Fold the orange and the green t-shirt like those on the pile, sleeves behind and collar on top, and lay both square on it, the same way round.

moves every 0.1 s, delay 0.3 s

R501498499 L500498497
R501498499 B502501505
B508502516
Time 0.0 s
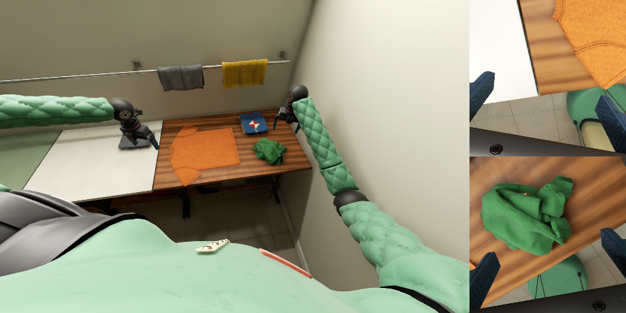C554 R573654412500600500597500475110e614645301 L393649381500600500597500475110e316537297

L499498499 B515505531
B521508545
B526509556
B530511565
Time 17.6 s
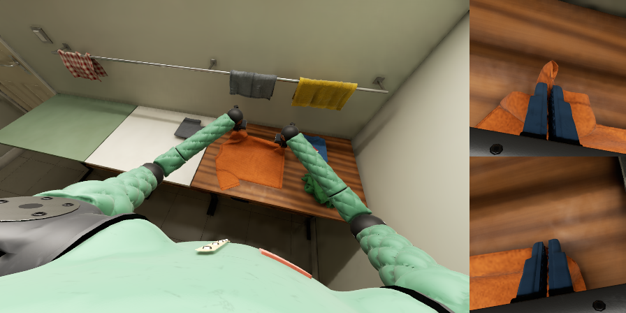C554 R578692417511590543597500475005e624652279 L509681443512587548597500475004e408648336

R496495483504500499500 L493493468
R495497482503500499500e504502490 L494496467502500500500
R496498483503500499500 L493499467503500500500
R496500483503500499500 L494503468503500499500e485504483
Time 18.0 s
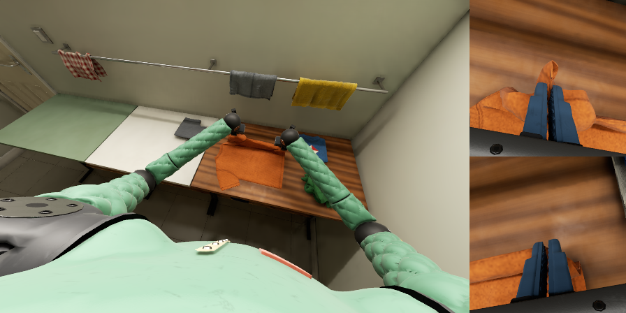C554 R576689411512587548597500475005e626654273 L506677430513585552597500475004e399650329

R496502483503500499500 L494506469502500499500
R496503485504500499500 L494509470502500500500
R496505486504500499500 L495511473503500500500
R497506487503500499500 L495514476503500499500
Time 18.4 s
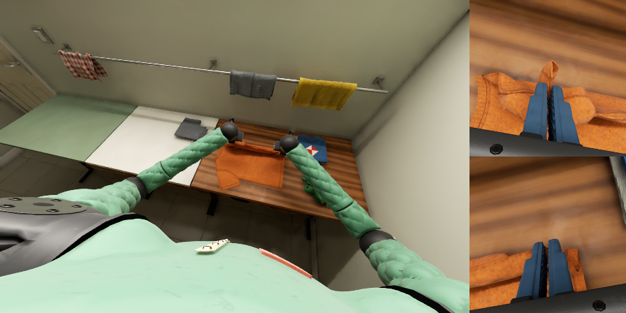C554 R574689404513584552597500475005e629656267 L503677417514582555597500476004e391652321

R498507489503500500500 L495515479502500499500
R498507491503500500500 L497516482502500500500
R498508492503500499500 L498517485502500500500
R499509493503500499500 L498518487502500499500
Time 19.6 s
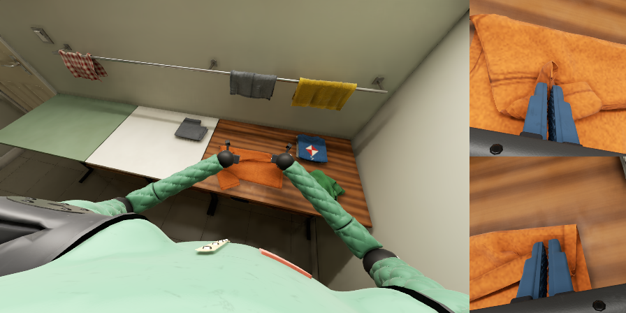C554 R572699395515577562597500476005e628661253 L499698399515577562597500476004e382658302

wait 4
R501496501501500500500 L501495502501500500500
R501494504502500500500 L501490505502500499500
R502490508504500499500e501497507 L502483508504500499500
R503487510505500499500 L503478511505500499500
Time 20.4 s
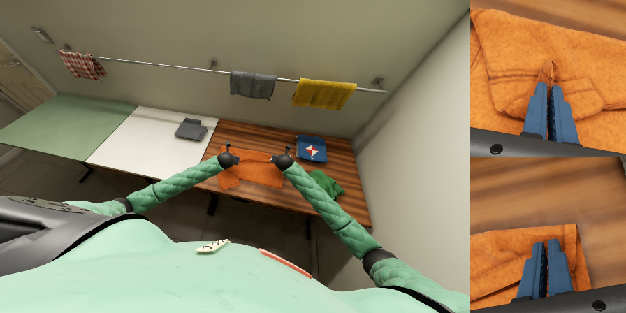C554 R572699395516577562597500476005e628661252 L499699399515577562597500476004e382659301

R504486512505500499500 L504475513506500499500
R504486514506500499500 L504475515506500499500e504497513
R504488514506500499500 L504477516506500499500
R504491514505500498500 L504480517505500499500
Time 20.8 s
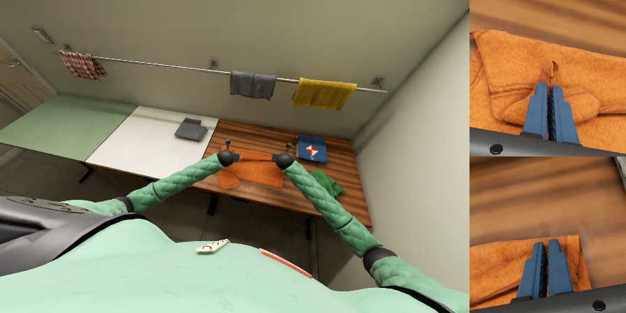C554 R573696398517573566597500476005e629660254 L500693402517573566597500476004e382658302

R504494513505500498500 L505486517504500499500
R504496514505500499500 L505489519505500499500
R504498514504500499500 L505491520505500499500
R504498515504500499500 L505491522504500499500
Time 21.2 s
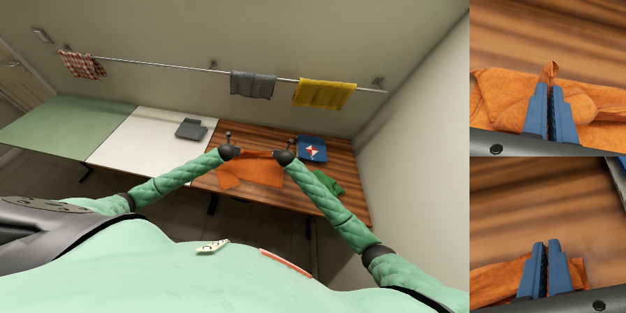C554 R574691404518568571597500476005e628660256 L502684409518568572597500476004e384657307

R504498515504500499500e496498512 L505492523504500499500e511497515
R504497515505500499500e496498512 L506492524504500499500
R504498513504500499500 L505493521504500499500
R503498511503500500500 L504494517503500499500
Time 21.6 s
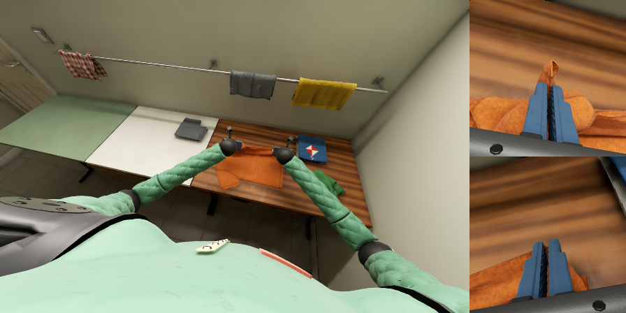C554 R576691411519563575597500476005e626660259 L504680418519563576597500476004e388657310

R503498508502500500500 L502495512502500500500
R502498504 L502496508502500500500
L501499502
L500502498
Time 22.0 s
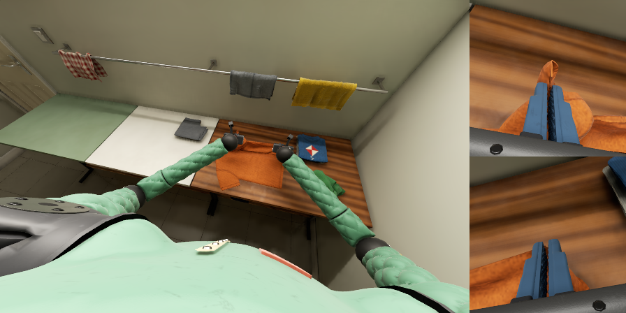C554 R577691417520558579597500476005e625660261 L506678428520558579597500476004e391657314

R500500497 L499506495
R499501495 L499509493
R499502494 L499510492
R499501494 L499510493
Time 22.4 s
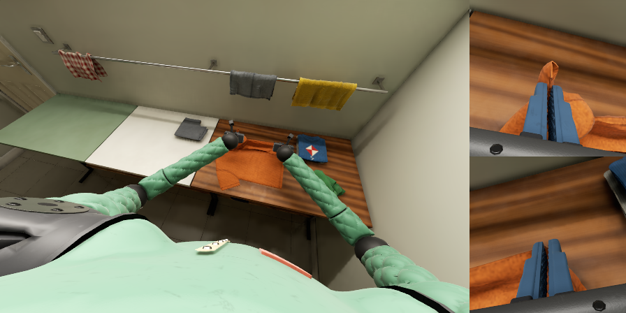C554 R578691418520558579597500476005e625660262 L507678430520557580597500476004e392657315

R499502494 L498511492
R499502494 L498511491
R499502494 L498511491499500500500
R499502493 L498511490e499500498
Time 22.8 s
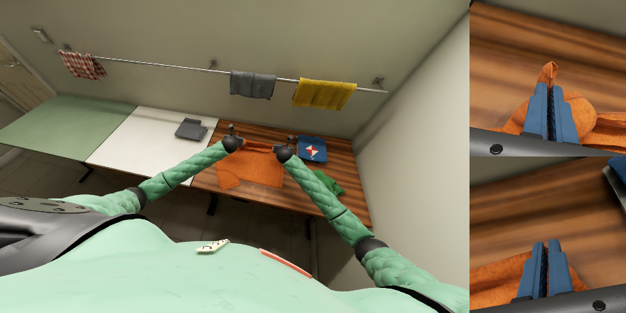C554 R577692417520558579597500476005e625660261 L506683427520557580597501476004e392658312

R499503493499500500500 L498512489499500500500
R498503493498500500500 L498513488498500501500
R498502493497500500500 L498512488497500501500
R499502494 L498510489
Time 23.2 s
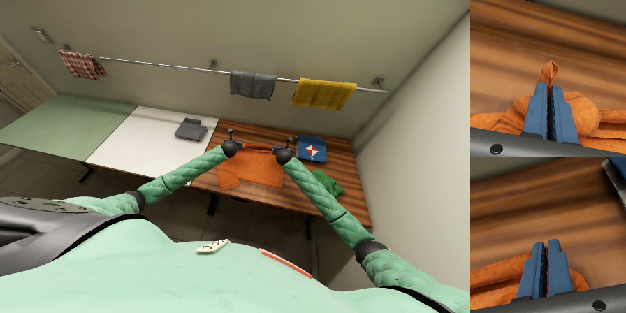C554 R577693414520558579597500476005e624661259 L505688424520558579597500476004e391659309

R499502495498500501500 L498507492498500500500
R499501496 L499505494
hold
L500500498
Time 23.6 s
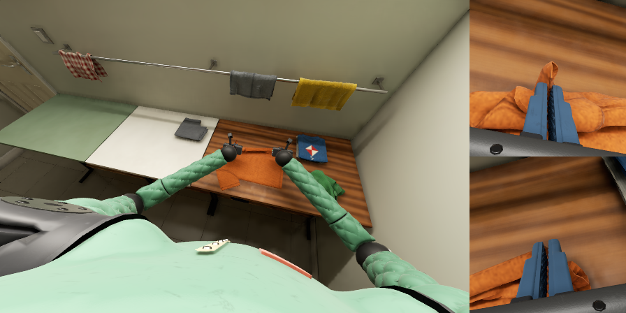C554 R576695412520560577597500476005e625661258 L505694419519560577597500476004e389660306

R500499499
hold
L500498499
R501497500 L500494500
R501496501499500500500 L501490503
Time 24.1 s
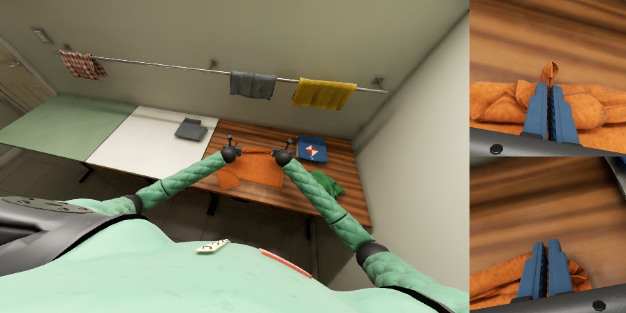C554 R576696411519561577597500476005e625661257 L504696418519561577597500476004e389660305

R501493503498500500500 L502484506499500501500
R502492504497500501500 L502479509
R502490506497500501500e503493516 L502475512498500500500e504492521
R502490506496500501500 L503474513498500500500e505491523
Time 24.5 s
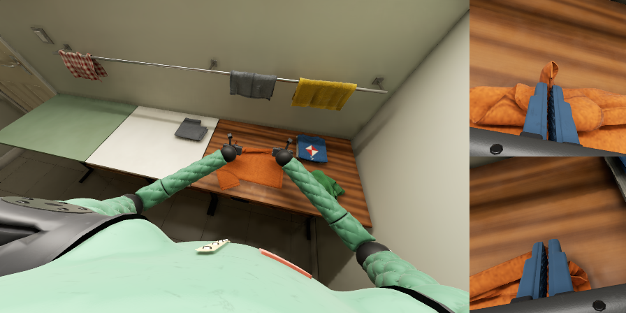C554 R576695412519562576597500476005e625661258 L505693419519562576597500476004e389660306

R503490507495500501500 L503473515498500501500
R503491507495500501500 L503476515498500501500
R503493507495500501500 L504481516497500500500
R502494507495500501500 L504488516497500500500
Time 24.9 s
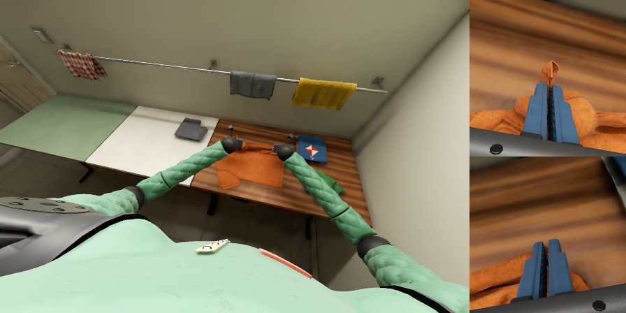C554 R577691415518566573597500476005e627659262 L506683424519564575597500476004e390657313

R502497506495500502500 L503495517497500501500
R503500506495500502500 L504501518496500502500
R503503506494500501500 L505505520494500502500
R503504506493500501500 L505508522493500501500e519492523
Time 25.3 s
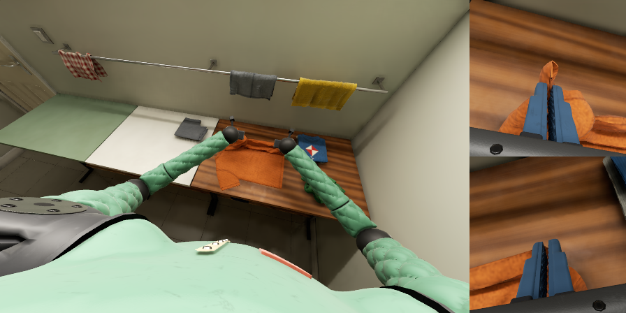C554 R578689418517572567597500476005e627656268 L507677432518567572597500476004e393654320

R502504506492500502500 L504510523492500502500
R502505506492500502500 L504511521492500502500
R502506505493500502500 L505512519493500502500
R503505505494500501500 L503512516494500502500
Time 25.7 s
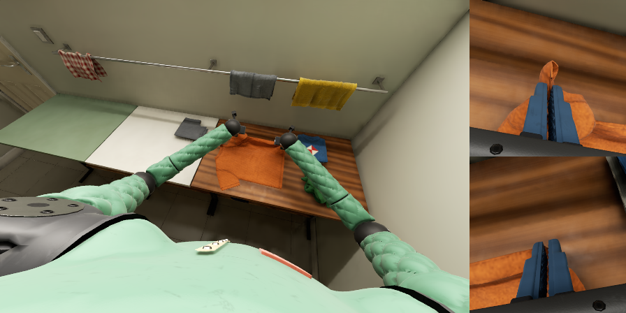C554 R579691421515579560597500476005e626654273 L509680441516574565597500476004e399652328

R502505505494500501500 L503511515494500501500
R501505504494500502500 L503512513494500501500
R501505505494500502500 L502513513495500501500
R501505505494500501500 L502516511495500501500
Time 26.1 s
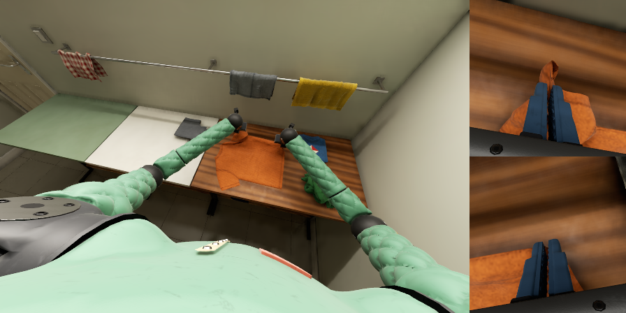C554 R580694423513585551597500476005e624652278 L511686449514581557597501476004e407649334

R502506504494500501500 L502516511495500502500
R501506504495500501500 L502515510495500502500
R501505504496500501500 L502513508496500501500
R501504503496500501500 L501510506497500501500
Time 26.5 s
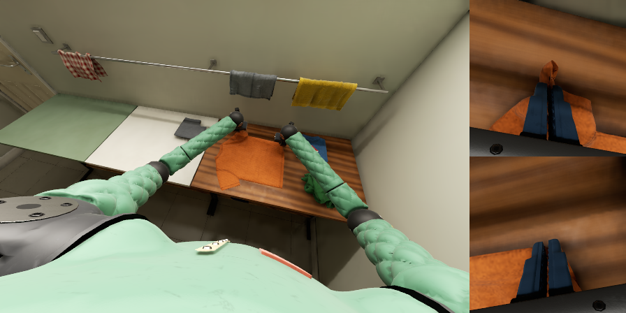C554 R580697426511589543597500476005e622651283 L512693455513586550597500476004e413648338

R501503501 L500507505498500501500
R501501500498500500500 L500504503498500500500
R500500499
hold
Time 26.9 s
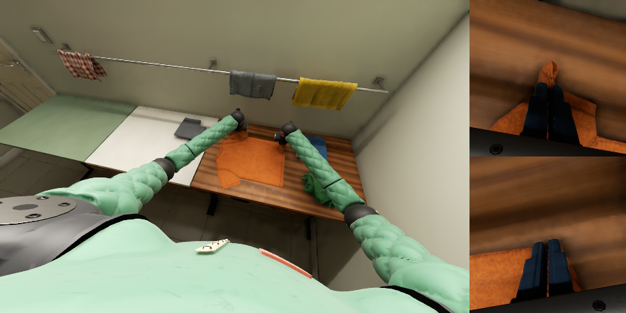C554 R581700428509592538597500476005e620650287 L513699459511589545597500476004e419646341

hold
L500499499
R501498499500500500503 L500499499501500500504
R501499499 L500499499
R500500499500500500514 L499500499500500500514
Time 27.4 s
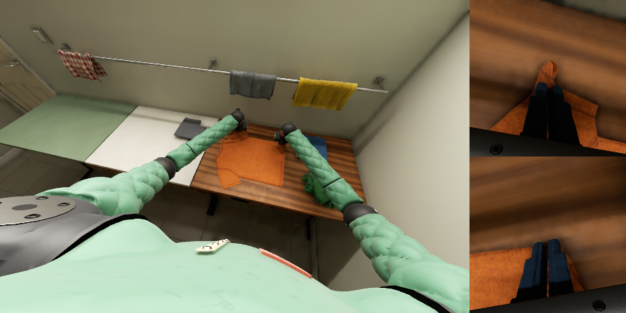C554 R581701428509593536597500476005e619649288 L513700460511589544597500476004e420646342

R500501499 L499501499
R500501499500500500511 L499502499500500500512e506496505
R500501499 L498502499
R500501499501500500509 L497500500500500500509
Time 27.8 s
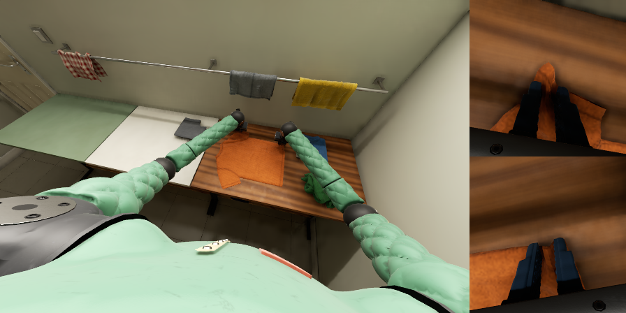C554 R581701428509593536597500476019e619649288 L513701460511589544597500476018e420646342

R500500499 L498499500
R500498499500500500505 L498498500500500500505
L498498499
R500497499 L498497499
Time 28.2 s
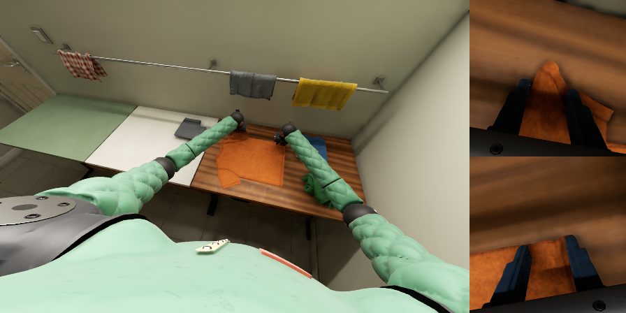C554 R581702428509593537597500476039e619650288 L512702460511589544597500476039e419646342

R499493497 L499493497
R499488495e502496505 L499487495
R499482493 L498482492
R499479492 L498479490
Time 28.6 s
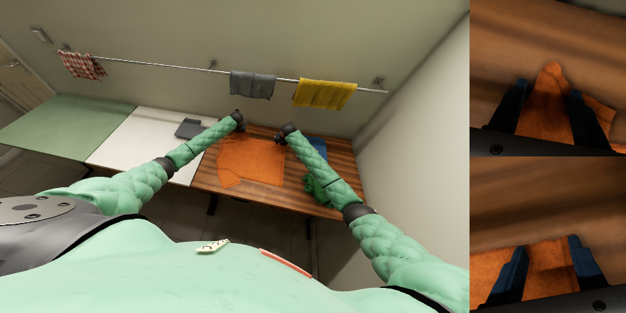C554 R581702428509593536597500476044e619650288 L511702460511589544597500475044e419646342

R498481493 L498482491
R498486494 L499486493
R499492497 L499492496
hold
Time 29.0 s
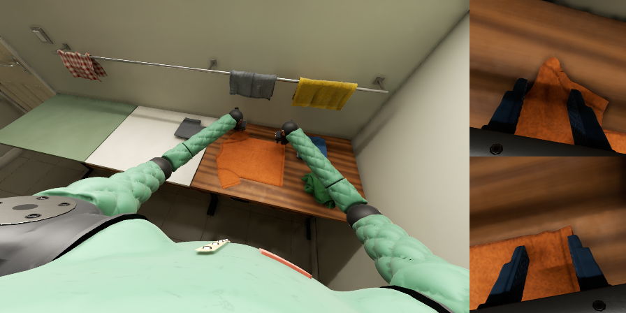C554 R581696425509593537597500476044e622649287 L510696457511589544597500475044e416645342

hold
hold
R500497496500499500500 L500497496500501501500
R499496494499497500500 L499496492500503501500
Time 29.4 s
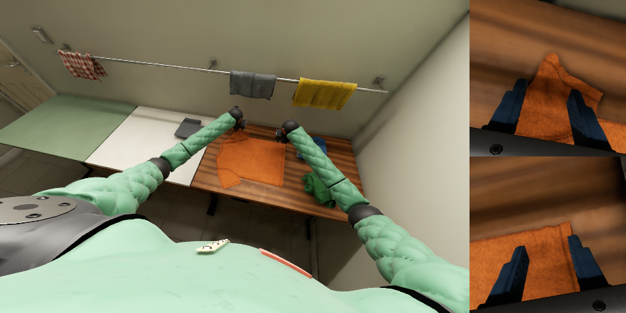C554 R580692424509593537597500476044e623648287 L510692456511589544597500476044e414645342

R499496491499495500500 L498494487499505501500
R498494488499493500500 L497493482498508501500
R498493484498490500500 L498491477497510501500
R497493482497488500500 L497491474497512502500
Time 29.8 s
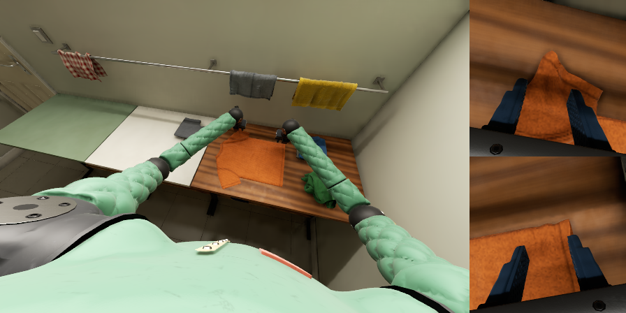C554 R580692423508593536598500478044e623648286 L510692454511589544596501474044e413645341

R497493480497487500500 L496490471496513502500
R496492478496485500500 L495490467496515502497
R496491476496484499500 L495489465496516503500e481492500
R496491475496483499497 L495489462495517503500e480491500
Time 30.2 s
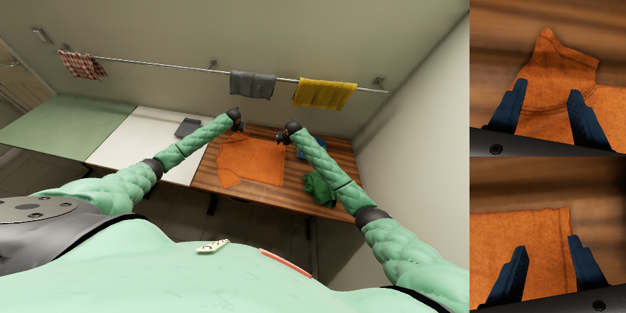C554 R579690418504594534600499491044e628647283 L509689446515591539592502460044e406644339

R495492474496483500500 L495489461495517503500e482492500
R496492474496483500500 L495491462496517503500e484493499
R496493474496483500500 L495492463496517503500
R496494475496484499500 L496492463496516503500
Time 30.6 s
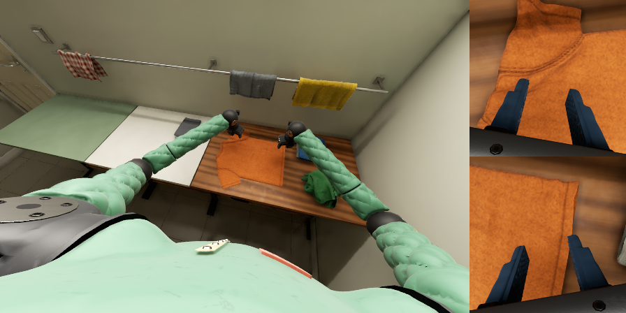C554 R577687408497596529599498515044e636644279 L506685431520594529580502440041e395641338

R496496476496485499500 L495494465496515503500
R496497477497485499500 L496497466496515503497
R496499477497486499500 L495499467497514503500
R496501476497486499497e509492498 L496501465498515503500
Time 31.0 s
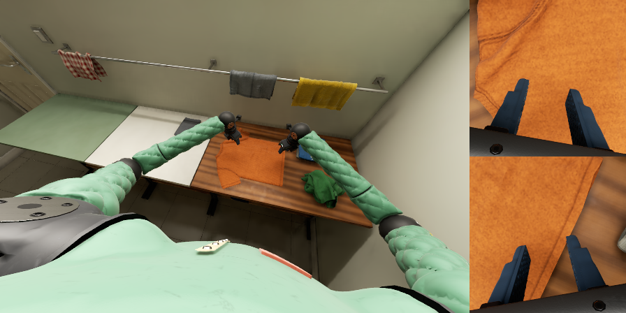C554 R575684397491597522592499540041e642641275 L504681415521596519562502422041e386638336

R495503475497485498500 L495505464498515504500
R501499500500500500495 L501498502500499500500
L504494517501492498500
hold
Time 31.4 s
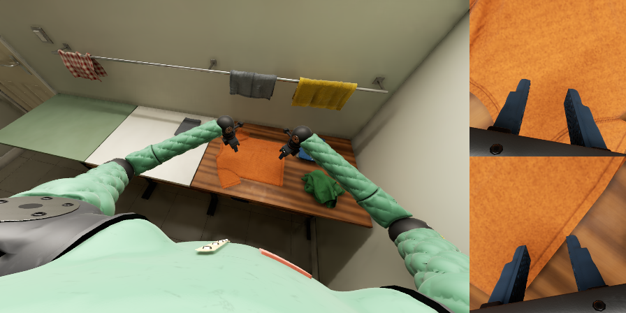C554 R573684388489598516582500558041e647639272 L502681400520597510543501410038e380636334

hold
hold
hold
R501498498 L501499499
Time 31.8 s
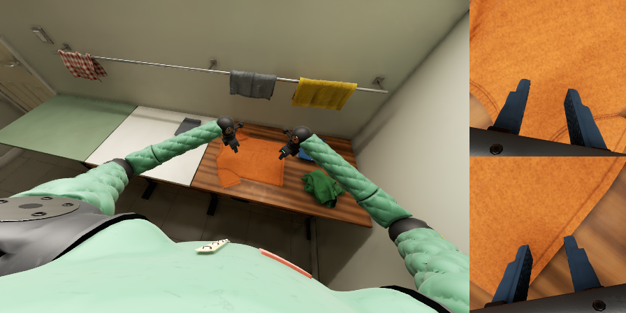C554 R573684388489598516582500558036e646639273 L502681401520597510544501410038e381636334

R503498498 L502499499 B500502500
R505499498 L504498498 B500504500
R506499498 L505498498 B500505500
R506499497 L506499497 B500506500
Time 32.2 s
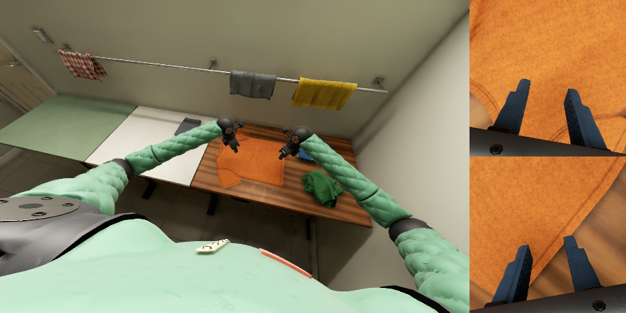C554 R573684388489598516582500558036e647639273 L502681401520597511545501410038e381636334

R507498497 L508499497 B500508500
R508498497 L509498497 B500510500
R510499497 L510498497 B500511500
R511499497 L511499497 B500512500
